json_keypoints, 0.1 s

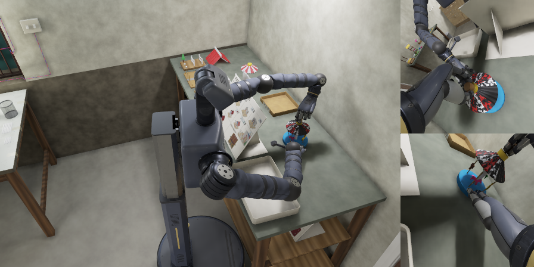R 523 209 4, 3 4 -100, 56 83 5, 29, tips 56 104 74, 26 143 97, 4 153 102, -18 145 98, -40 122 87. L 589 351 167, -1 1 -100, 66 75 0, 19, tips 15 -31 124, 24 -64 125, 6 -65 125, -10 -40 66, -22 -40 59. Base. Camera -22 -912 1273, 4 74 -68, 100 -8 -3
{"right": {"points": [519.6, 204.0, 124.2, 509.4, 188.2, 3.1, 536.8, 229.1, 5.5], "thumb": [55.8, 103.9, 74.1], "index": [26.4, 143.1, 97.0], "middle": [4.3, 153.4, 102.1], "ring": [-17.8, 144.8, 97.6], "little": [-39.6, 121.5, 87.2]}, "left": {"points": [590.0, 349.8, 287.3, 601.9, 365.5, 167.3, 576.5, 336.3, 167.2], "thumb": [14.5, -31.1, 124.3], "index": [24.0, -64.4, 125.5], "middle": [6.5, -65.1, 125.2], "ring": [-9.8, -40.4, 65.7], "little": [-21.7, -39.6, 58.9]}, "base": [0.0, 0.0, 0.000]}

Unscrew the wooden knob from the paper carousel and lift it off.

{"right": {"points": [521.9, 205.6, 116.3, 512.2, 191.3, -3.7, 531.4, 219.6, -3.7], "thumb": [56.0, 104.0, 74.2], "index": [26.4, 143.5, 96.7], "middle": [5.4, 140.0, 115.4], "ring": [-17.9, 144.8, 97.6], "little": [-39.7, 122.1, 85.5]}, "left": {"points": [590.8, 352.0, 286.1, 593.9, 363.5, 166.2, 586.6, 342.1, 166.1], "thumb": [16.6, -49.9, 118.3], "index": [22.5, -54.7, 122.7], "middle": [5.9, -56.5, 121.6], "ring": [-9.8, -40.4, 63.2], "little": [-20.8, -39.6, 57.0]}}
